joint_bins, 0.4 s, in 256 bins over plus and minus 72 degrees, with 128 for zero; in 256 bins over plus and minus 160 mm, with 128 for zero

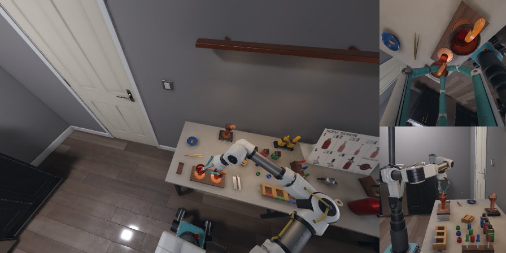R joints 101 41 -87 110 -73 74 58, 444 22 161, -4 39 -92, -99 -17 -3, 21, tips 0 -17 200, 15 9 200, -15 8 199. Torso joints 282. Base. Camera 130 19 981, 58 21 -78, 34 -94 0

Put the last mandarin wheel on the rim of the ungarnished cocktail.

132 129 130 129 130 132 129 31 128 128 128 128 128 128 128 128 128 128 128 128 128
